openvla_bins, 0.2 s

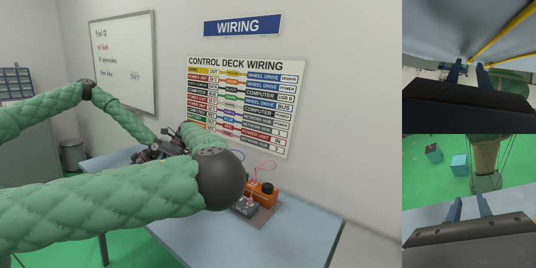R -169 143 812, -56 75 -34, -73 -26 63, 35. L -385 196 1065, -79 61 -1, 28 34 -90, 35. Base. Camera 587, 4 -94 -34

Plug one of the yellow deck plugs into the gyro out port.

128 128 128 128 128 128 81 128 131 129 128 126 127 0 128 128 128
